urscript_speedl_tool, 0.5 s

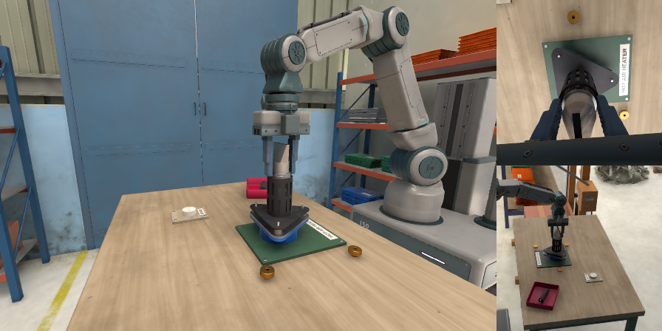R 68 108 485, 0 100 0, 93 0 37, 44. Camera 270, 0 20 98, 100 0 0

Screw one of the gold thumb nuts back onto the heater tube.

speedl(in_tool([-0.021, 0.001, 0.000, 0.00, 0.00, 0.00]), a=5)
rq_move(59)
